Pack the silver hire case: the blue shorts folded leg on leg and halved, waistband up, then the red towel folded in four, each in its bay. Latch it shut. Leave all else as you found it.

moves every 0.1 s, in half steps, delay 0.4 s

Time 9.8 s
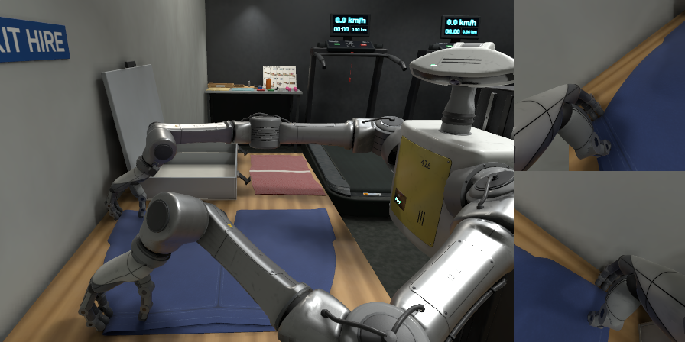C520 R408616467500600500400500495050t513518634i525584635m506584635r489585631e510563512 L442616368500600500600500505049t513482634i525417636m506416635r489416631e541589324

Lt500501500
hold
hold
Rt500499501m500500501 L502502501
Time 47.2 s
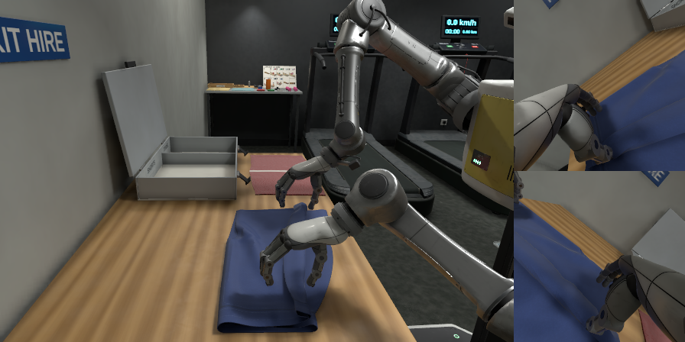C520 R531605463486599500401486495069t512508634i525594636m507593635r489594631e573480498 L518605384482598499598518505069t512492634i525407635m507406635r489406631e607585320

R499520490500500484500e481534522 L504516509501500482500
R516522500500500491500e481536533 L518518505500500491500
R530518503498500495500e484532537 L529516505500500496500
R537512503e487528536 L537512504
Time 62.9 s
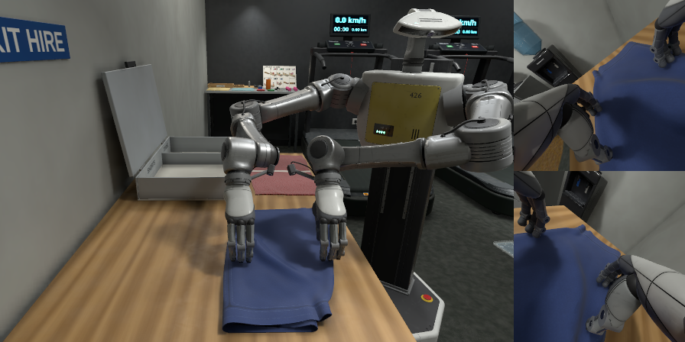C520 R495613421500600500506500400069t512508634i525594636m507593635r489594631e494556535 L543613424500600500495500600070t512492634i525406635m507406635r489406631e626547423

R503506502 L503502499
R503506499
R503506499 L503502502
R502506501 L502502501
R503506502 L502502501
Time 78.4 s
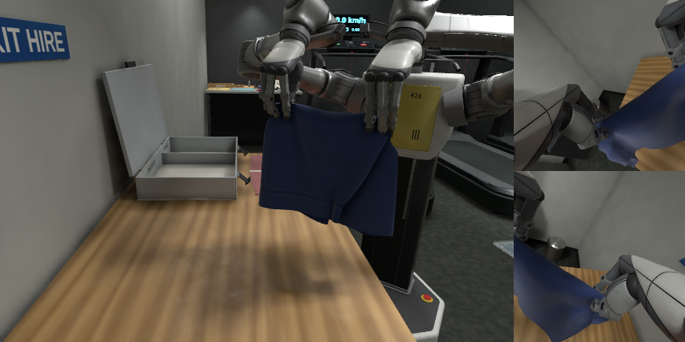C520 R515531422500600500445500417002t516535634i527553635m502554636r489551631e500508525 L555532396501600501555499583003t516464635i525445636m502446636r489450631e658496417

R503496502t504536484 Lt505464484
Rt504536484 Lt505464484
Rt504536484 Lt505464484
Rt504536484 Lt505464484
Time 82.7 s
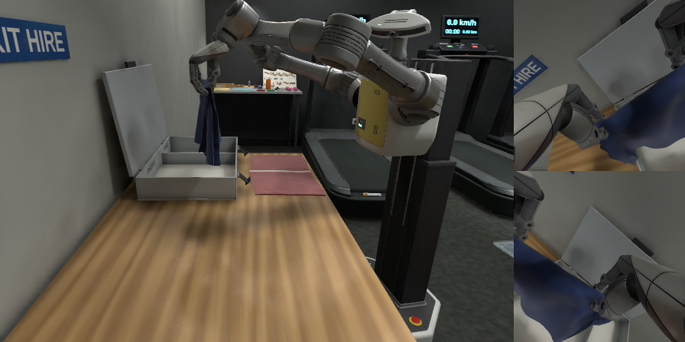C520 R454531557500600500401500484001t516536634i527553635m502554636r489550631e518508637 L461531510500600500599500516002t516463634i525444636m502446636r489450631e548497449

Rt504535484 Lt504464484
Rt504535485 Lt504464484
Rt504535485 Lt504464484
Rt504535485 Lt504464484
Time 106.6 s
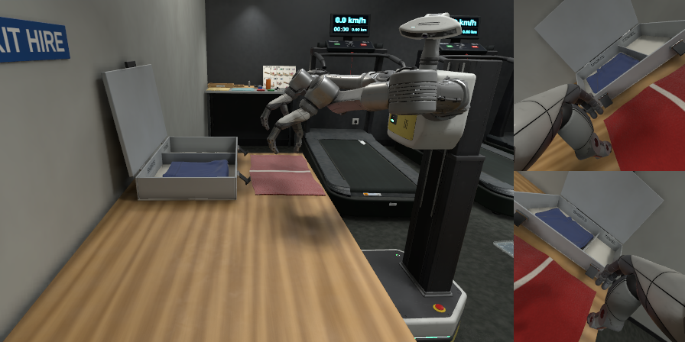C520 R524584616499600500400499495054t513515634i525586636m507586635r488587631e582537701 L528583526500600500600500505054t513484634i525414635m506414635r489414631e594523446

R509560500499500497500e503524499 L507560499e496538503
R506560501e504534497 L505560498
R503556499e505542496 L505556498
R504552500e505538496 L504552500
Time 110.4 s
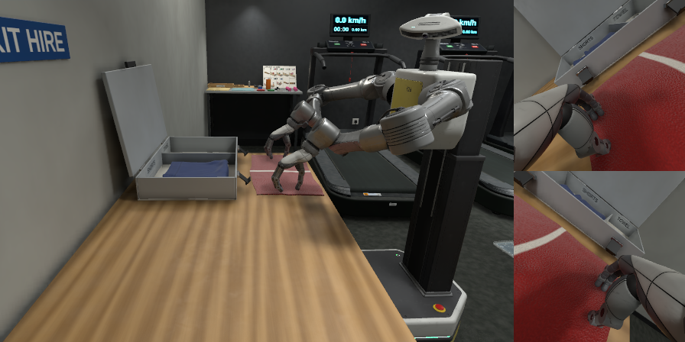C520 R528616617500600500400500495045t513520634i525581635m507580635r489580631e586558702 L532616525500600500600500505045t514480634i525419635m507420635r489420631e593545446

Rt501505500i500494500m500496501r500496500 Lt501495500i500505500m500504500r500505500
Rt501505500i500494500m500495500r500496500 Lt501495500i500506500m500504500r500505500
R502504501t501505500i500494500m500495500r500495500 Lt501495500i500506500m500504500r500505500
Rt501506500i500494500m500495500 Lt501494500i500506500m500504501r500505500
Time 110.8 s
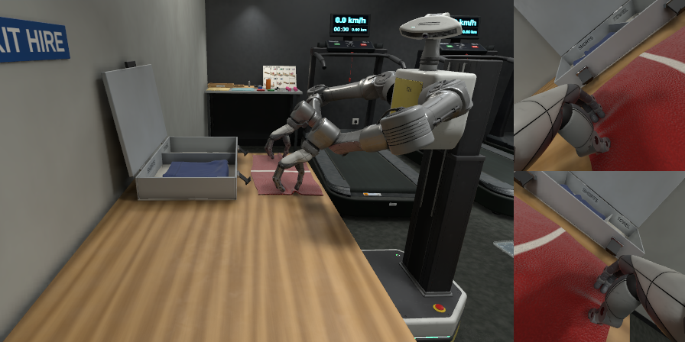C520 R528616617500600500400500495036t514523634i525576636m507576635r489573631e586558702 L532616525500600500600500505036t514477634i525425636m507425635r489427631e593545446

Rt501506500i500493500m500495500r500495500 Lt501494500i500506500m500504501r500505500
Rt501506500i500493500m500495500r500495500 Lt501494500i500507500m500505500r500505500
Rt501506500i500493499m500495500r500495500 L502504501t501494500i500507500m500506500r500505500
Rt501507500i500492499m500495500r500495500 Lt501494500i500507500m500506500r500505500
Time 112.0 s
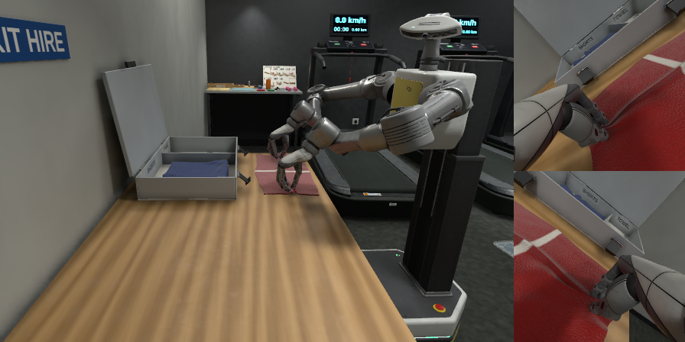C520 R528616617500600500400500495008t515533635i525556636m507559636r489555631e586558702 L532616525500600500600500505006t516465636i526443636m506442636r489446632e593545446

Rt505536486i496483492m500491495 Lt504464485i495520491m499509494
Rt505539483i495481491m499489494 Lt505463483i495520490m499511494
Rt505538484 Lt505464483
Rt505538484 Lt505464483
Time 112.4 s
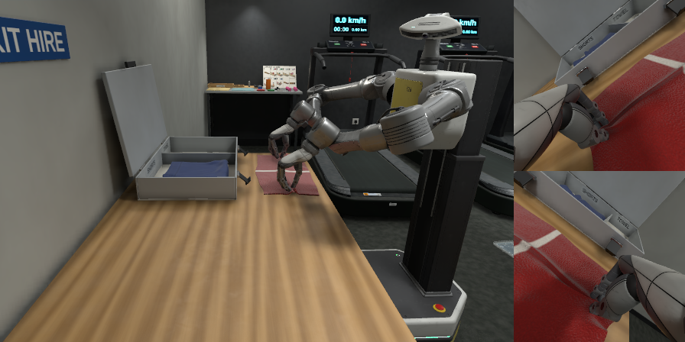C520 R528616617500600500400500495006t515532635i524553635m506556636r489551631e586558702 L532616525500600500600500505004t516464635i525444636m507444636r489449631e593545446

Rt505538483m500489494 Lt504464484
R502504501t505538483m500488494 Lt504464484i495521491
Rt505538483 L501506498t504464483
Rt505538483 L501504498t505464483i495522490m499512494
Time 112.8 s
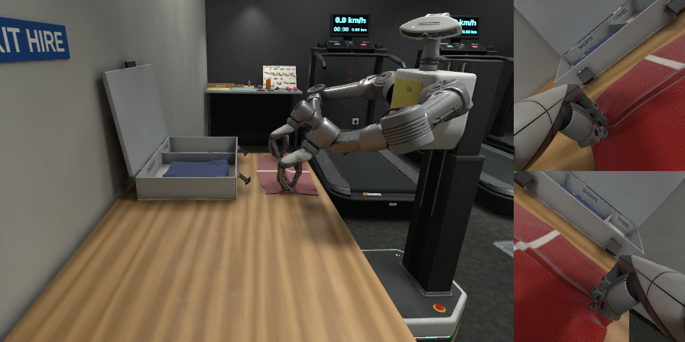C520 R528616617500600500400500495002t516535635i525551635m506555635r489551631e586558702 L532616525500600500600500505001t517462634i526445636m506444636r489449631e593545446

Rt505538483 Lt505463483
Rt505538483 Lt505463483
Rt505538483 Lt505463483
Rt505538483 Lt505463483
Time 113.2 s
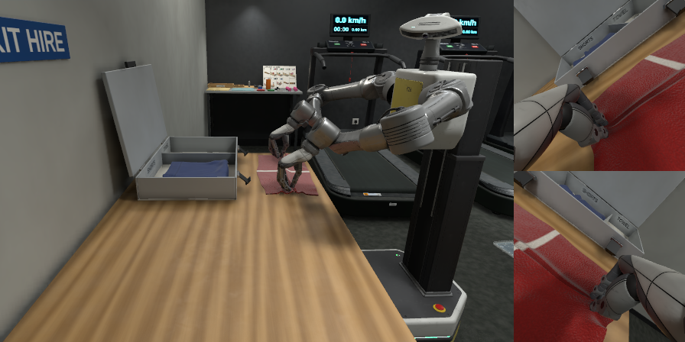C520 R528616617500600500400500495002t516535635i525551635m506555636r489551631e586558702 L532616525500600500600500505001t516462635i524445636m506444636r489449631e593545446

Rt505538483 Lt505463483
Rt505538483 Lt505463483
Rt505538483 Lt505463483
Rt505538483 Lt505463483
Rt505538483 Lt505463483
Rt505538483 Lt505463483
Rt505538483 Lt505463483
Rt505538483 Lt505463483
Rt505538483 Lt505463483
Rt505538483 Lt505463483
Rt505538483 Lt505463483
Rt505538483 Lt505463483
Rt505538483 Lt505463483
Rt505538483 Lt505463483
R501498498t505538483 L501500498t505463483
R501492498t505538483 L501494498t505463483
R500484500t505538483 L501484498t505463483
R502472501t505538483 L503474499500502500500t505463483
R502466501t505538483 L503468499t505463483m500512494
R500466500502500501500t505538483 L500466500t505463483
R496468500t505538483i494482491 L498466499499500502500t505463483
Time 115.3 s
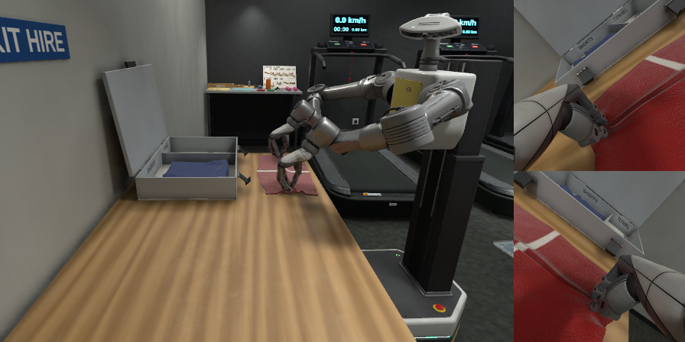C520 R528615617500600500400500495002t516535635i525551635m506555636r489551631e586558702 L532615525500600500600500505001t516462635i525445636m506444636r489449631e593545446

R496468500501500503500t505538483 L497468501498500503500t505463483
R496468500500500504500t505538483i494482491 L496468500500500504500t505463483i495522490
R493468501499500506500t505538483 L491468500500500504500t505463483
R489470499499500506500t505538483 L489470499500500504500t505463483
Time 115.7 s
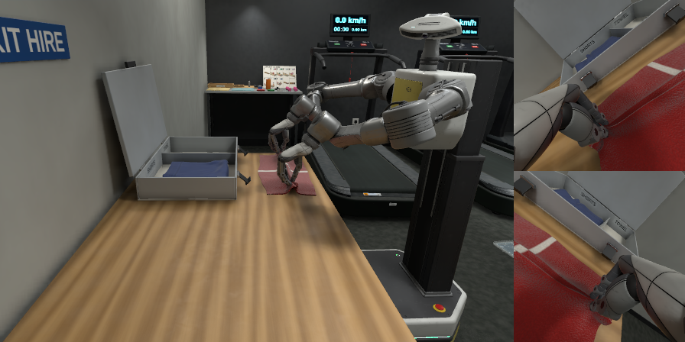C520 R527609617500600500400500495002t516535635i525551635m506555636r489551631e585554702 L531609525500600500600500504000t517461635i525445636m507444636r489449631e594541445

R489472499502500505500t505538483 L488472500499500506500t505463483e495480504
R487474499502500505500t505538483 L487472499499500506500t505463483e495482502
R487474499499500506500t505538483 L487472499499500506500t505463483
R484472500498500508500t505538483 L485474498501500507500t505463483
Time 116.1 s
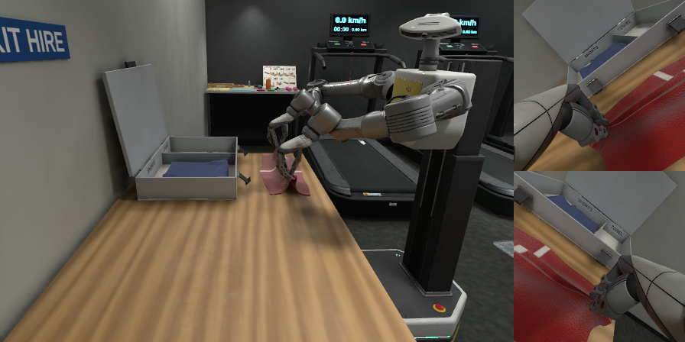C520 R526602617497600500400497496002t516535635i525551635m506555636r489551631e585551702 L530603525497600500600503504000t517461635i525445636m507444636r489449631e594538445

R482474499500500509500t505538483e495488497 L482476499501500507500t505463483
R482478499501500507500t505538483 L482478499501502507500t505463483
R479478500501500507500t505538484 L479478500500502509500t505463483
R479480500499500506500t505538484 L479480500498500508500t505463483
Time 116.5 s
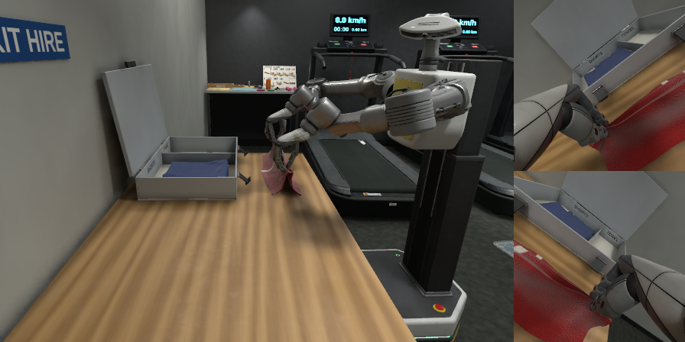C520 R522597617493600500400493496002t516536635i525552635m506556636r489551631e584549702 L526597524493600499600507504000t517461635i525445636m507444636r489449631e594534445

R480484498499500506500t505538483 L480484498499500506500t505463483
R482486499499500506500t505538483m500486493 L484486500502500505500t505463483
R488490500500500504500t505538483 L488490500500500504500t505463483
R496494500t505538483 L494492499t505463483
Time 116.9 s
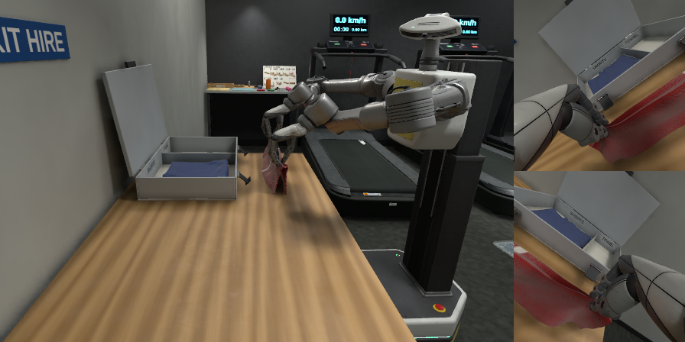C520 R517592616487599500401487496002t516536635i526552635m506556636r489551631e583546701 L521592524487599500599513504000t517461635i525445636m507444636r489449631e593533445

R498496499501500503500t505538483 L498496499t505463483
Rt505538483 Lt505463483
Rt505538483 Lt505463483
Rt505538483 Lt505463483
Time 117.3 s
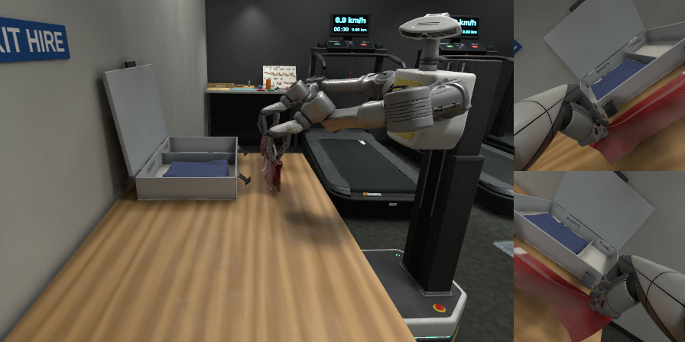C520 R513589616484599500401484496001t516537635i526552635m510556637r489551631e582546700 L517589524484599499599516504000t517461635i525445636m507444636r489449631e592533446

Rt505538483 Lt505463483
Rt505538483 Lt505463483
Rt505538483 Lt505463483
Rt505538483 Lt505463482m498513493
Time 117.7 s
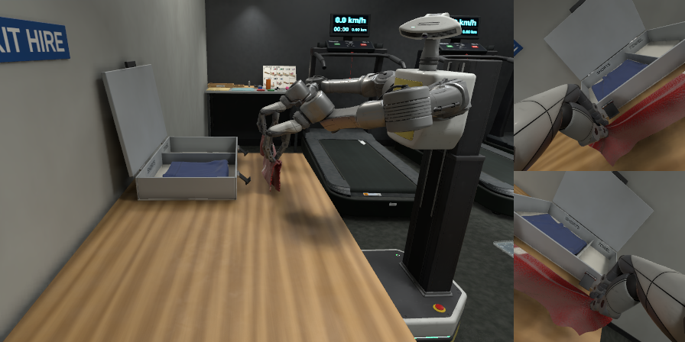C520 R512589616483598500402483496001t516537635i526552635m510556637r489551631e582546700 L517589524483599499599517504000t517461635i525445636m507444636r489449631e592533446

Rt505538483 Lt505463482
Rt505538483 Lt505463482
Rt505538483 Lt505463483
Rt505538483 Lt505463483
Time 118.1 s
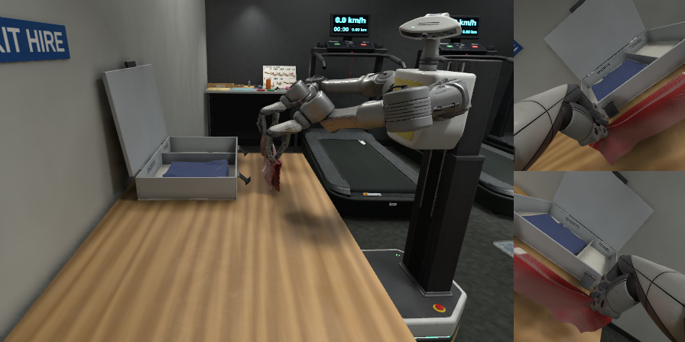C520 R512589616483598500402483496001t516537635i526552635m510556637r489551631e582546700 L517589524483599499598517504000t517461635i525445636m507444636r489449631e592533446

Rt505538483 Lt505463483
Rt505538483 Lt505463483
Rt505538483 Lt505463483
Rt505538483 Lt505463483
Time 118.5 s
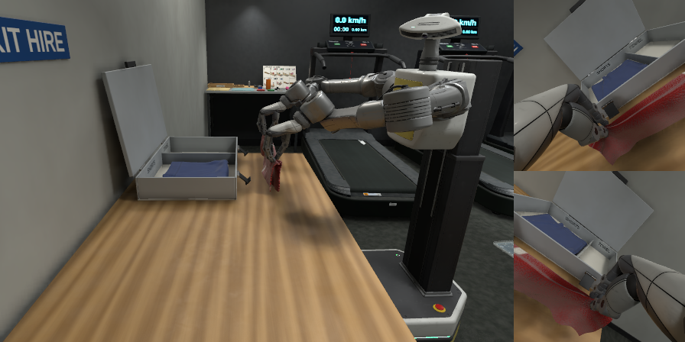C520 R512589616483598500402483496001t516537635i526552635m510556637r489551631e582546700 L517589524483599499598517504000t517461635i525445636m503445636r489449631e592533446

Rt505538483 Lt505463483
Rt505538483 Lt505463483
Rt505538483 Lt505463483
Rt505538483 Lt505463483
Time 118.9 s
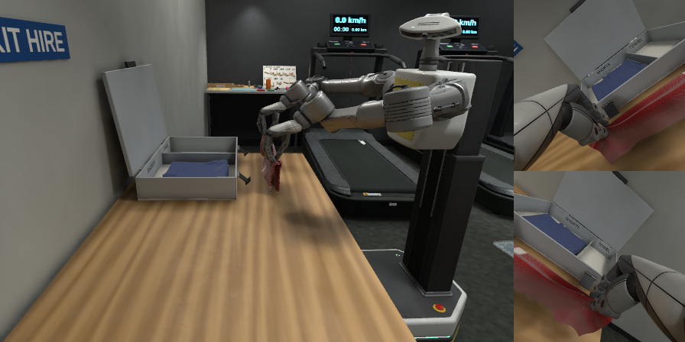C520 R512589616483598500402483496001t516537635i526552635m510556637r489551631e582546700 L517589524483599499598517504000t517461635i525445636m503445636r489449631e592533446

Rt505538483 Lt505463483
Rt505538483 Lt505463483
Rt505538483 Lt505463483
Rt505538483 Lt505463483
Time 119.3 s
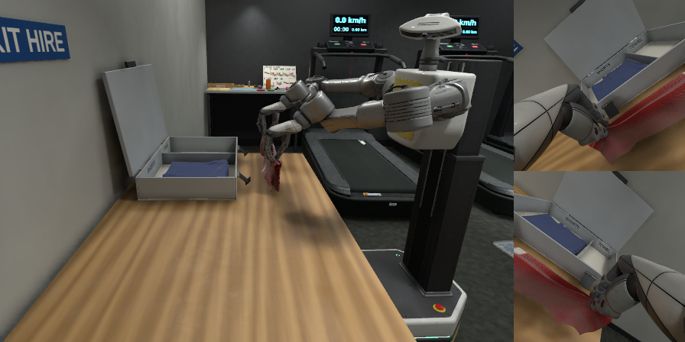C520 R512589616483598500402483496001t516537635i526552635m510556637r489551631e582546700 L517589524483599499598517504000t517461635i525445636m503445636r489449631e592533446

R506500501499500502500t505538483 L504500500501500503500t505463483
R511504501498500503500t505538483 L511502501502500505500t505463483
R517508503499498506500t505538483 L518508501501500507500t505463483
R522512501500498509500t505538483 L521512500501498507500t505463483
R524516502500500509500t505538483 L524514502500498509500t505463483
R524516502500500509500t505538483 L524516502500500509500t505463483
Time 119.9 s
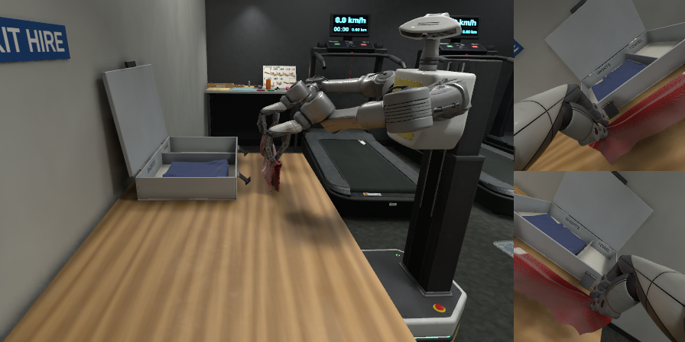C520 R513589616482598499402482496001t516537635i526552635m510556637r489551631e582546700 L517589524482598499598518504000t517461635i525445636m503445636r489449631e592533446

R526516503498500508500t505538483 L524516502500500509500t505463483e507518495
R527516501498500508500t505538483 L525516500500500509500t505463483e505516496
R527516501501500507500t505538483e507518504 L527514501500500509500t505464483
R524516502501500507500t505538483 L527516501501500507500t505464483
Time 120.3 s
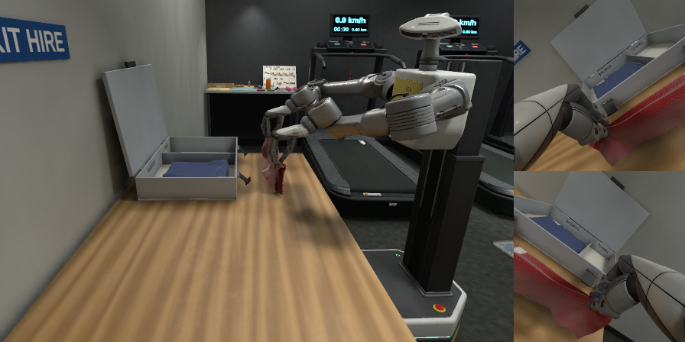C520 R517592617476597499403476495001t516537635i526552635m510556637r489551631e585550702 L521592524476597499597524505000t517460635i525445636m503445636r489449631e594537445

R525510500500500509500t505538483 L525512500499500506500t505464483
R527516501501500507500t505538483 L527516501499500506500t505464483
R525516500499500506500t505538483 L524516502501500507500t505464483
R524516502499500506500t505538483 L524516502501500507500t505464483
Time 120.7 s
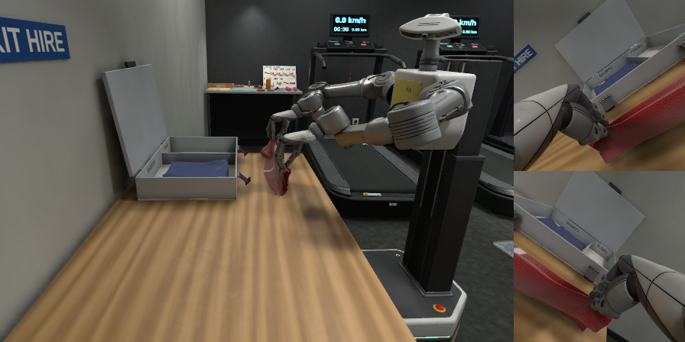C520 R522595617470595499405470496001t516537635i526552635m510557637r489551631e588555704 L526595525469595499595531505000t517460635i525444636m503445636r489449631e596541443

R524518502499500506500t505538483 L525516500499500506500t505464483
R525518500499500506500t505538483 L523518499499500506500t505464483
R523518499501500507500t505538482 L522518501499500506500t505464483
R522518501502500505500t505538482 L522518501499500506500t505464483
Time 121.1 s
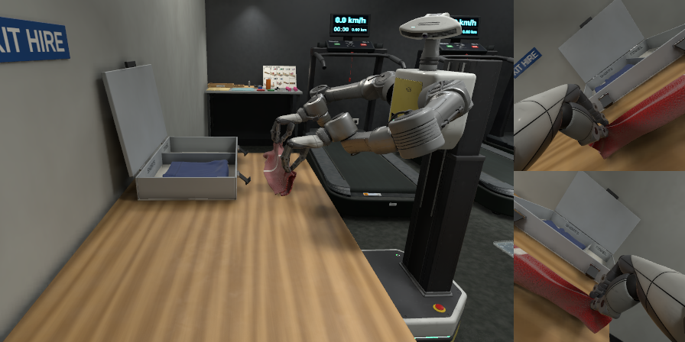C520 R527599617465594498406465496001t516537635i526553635m510557637r489551631e590559705 L531599525465594499593535505000t517460635i525444636m503445636r489449631e598546442

R522518501500500504500t505538483 L522518501501500507500t505464483
R522518501499500506500t505538483 L522520501t505464483e506520501
R522518501499500506500t505538483 L522520501500500504500t505464483e503518502
R522518501500500504500t505537483e510514503 L522516501499500506500t505464483e503520502
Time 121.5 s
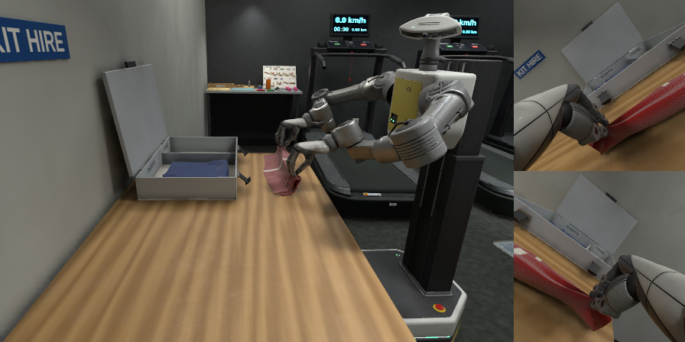C520 R532603617460592498408460496001t516537635i526553635m510557637r489551631e593564706 L536603525460592498592540504000t517460635i525444636m503445636r489449631e600552442

R522516501500498504500t505537483e511510504 L524516502500500504500t505464483
R522514501500500504500t505538483e512514502 L524516502501500503500t505464483
R524516502501500503500t505538483 L522516501500500504500t505464483
R522516501501500503500t505537483 L521516500t505464483
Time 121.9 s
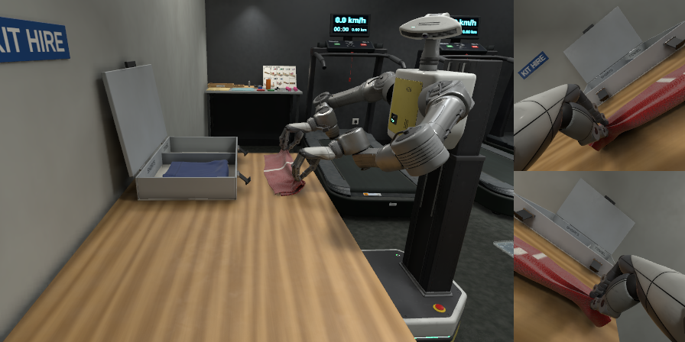C520 R536607617457590497410457496001t516538635i526553635m510557637r489551631e597569707 L540607525456590498590544504000t517460635i525444636m503445636r489449631e601556442

R518512501t505537483 L518514501t505464483
R513508501499500502500t505537483 L513510501499500502500t505464483
R509506500t505537483 L509504500t505464483
Rt505537483 L504500500t505464483
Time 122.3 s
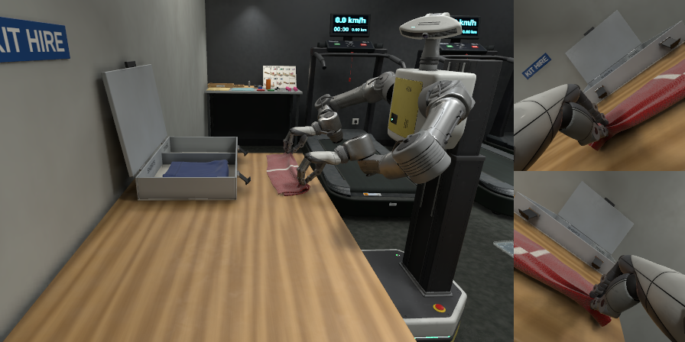C520 R541611618454589498411454496001t516538635i526553635m510557637r489551631e599572707 L545611526454589498588546504000t517460635i525444636m503445636r489449631e603561442

Rt505537483 Lt505464483
Rt505537483 Lt505464483
R503498499t505537483 Lt505464483
Rt504532486i495484493m496489494r500504501 Lt504469486i496518492m502509495r500496501
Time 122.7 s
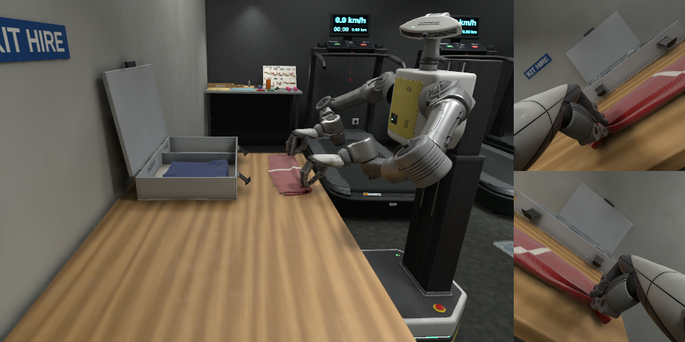C520 R543613618453588497412453496001t516538635i526553635m510557637r489551631e601575708 L547613526453588498588547504000t517460635i525444636m503445636r489449631e604564442

Rt500511495i499504500m497504498r500516502 Lt500492496i499499499m503493500r500486502
Rt497485500i502528502m500524499r500535502 Lt496519500i502476501m502478501r500467502
Rt496474500i501534500m499529499r500532499 Lt495528499i502473499m502473500r500469500
Rt496473500i499529497m499522499 Lt495528500i500477499m501480499r500482498
Rt498487499i499513498m498511499 Lt498513499i500487498m501486498r500492498
Ri500503499 Li500495499m500493499
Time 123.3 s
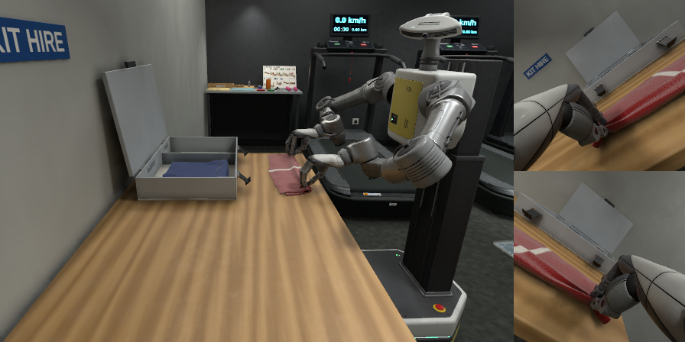C520 R543613618453588497412453496004t517538634i525557636m507561636r489563633e601575707 L547613526453588498588547504004t517460634i523440637m505440636r489439633e604564442

Rt499497500m500501500
Rt499497500 Lt499504500
Rt499496500
hold
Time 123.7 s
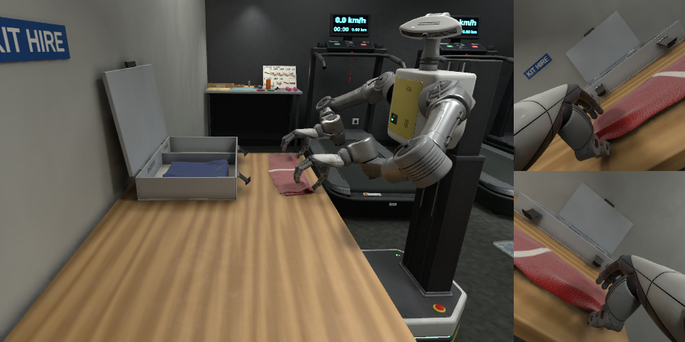C520 R543613618453588497412453496058t513515634i525590635m506588635r488589632e601575708 L547613526453588498588547504056t513485634i525412635m507413635r489412632e604564442

Lt499505500
R500498500501500498500 L503500499501500498500
R500496500502500492500t499495500 L500496500500500491500
R500494500502500488500 L498494499501500487500t499505501
R498492499502500485500t500499500 L500492500502500485500
R498488499501500482500t500502500 L500488500501500482500t500498500
R500486500501500482500t500503500 L498486499501500482500
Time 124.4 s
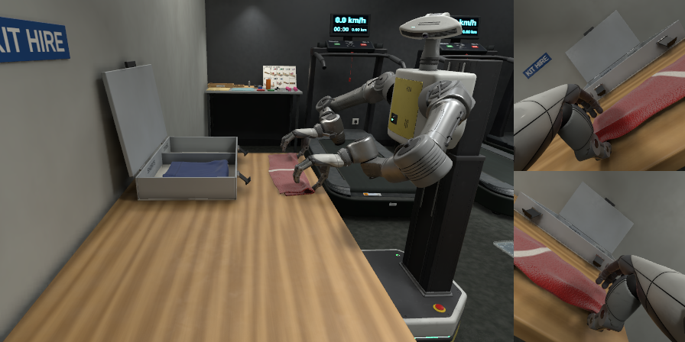C520 R543613618455589498411455496059t512513634i525589635m507589635r488589632e601575707 L547613526455589498589546504058t513486633i524411635m506411635r489411632e604564442

R499486502501500482500e479466500 L498486499501500482500t500497500e488460500
R497484501501500482500 L499482502501500482500
R498478499501500482500 L499478502501500482500
R500470500501500482500 L500470500501500482500
